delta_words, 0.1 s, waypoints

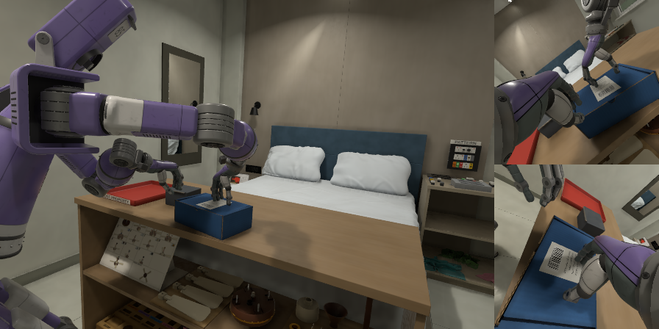R -77 290 997, 6 100 -5, -63 7 77, 68, tips 15 6 125, 21 88 125, 4 89 125, -12 89 122. L -241 249 958, 27 91 31, -60 41 -69, 15, tips 14 -32 124, 21 -62 125, 4 -62 125, -13 -62 122. Base. Camera 1192, 1 15 99, 100 -6 0

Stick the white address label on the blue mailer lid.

R left 5 down 5 near 10 tipnear 2 tipright 1 open 3t500500500i500500500m500505502r500499500 L left 4 up 2 away 2 tipaway 0 open 17t501511500i500490500m500489500r500491500 B500500500
